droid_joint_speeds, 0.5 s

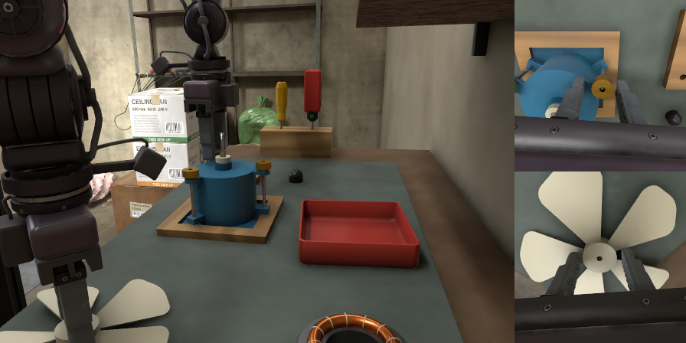R joints 73 55 -119 91 -47 -11 80, 406 -316 888, 0 0 -100, 71 -70 0, 50. L joints 89 15 -125 93 -54 -3 -17, 426 59 965, 0 0 -100, 9 100 0, 37. Torso joints 930. Base. Camera 656 -604 1131, -22 93 -29, 98 22 -3

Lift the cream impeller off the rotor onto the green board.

[0.00, 0.00, 0.00, 0.00, 0.00, 0.00, 0.00, 0.55, -0.01, 0.00, 0.01, -0.01, -0.01, 0.00, -1.90, 0.66, 0.000, 0.000, 0.000, 0.000]
